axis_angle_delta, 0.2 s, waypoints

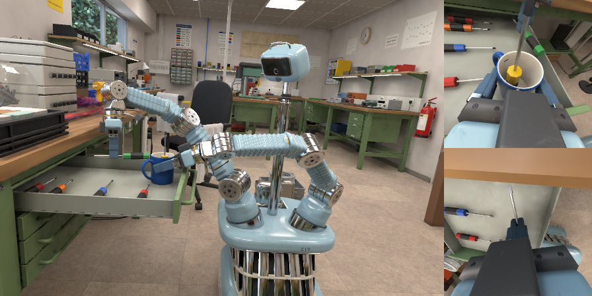R 249 -663 73, 20 5 -98, -95 -23 -21, 3. L 296 -482 61, -25 -88 -41, -96 28 0, 77. Camera 1245 -346 344, -97 6 -22, 4 100 8

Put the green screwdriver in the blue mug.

right position: 0.0 0.1 0.5; rotation: 0.02 -0.87 0.49 3.6; gripper: 0.0
left position: 0.0 0.0 0.0; rotation: -0.59 -0.80 -0.11 0.1; gripper: 6.7
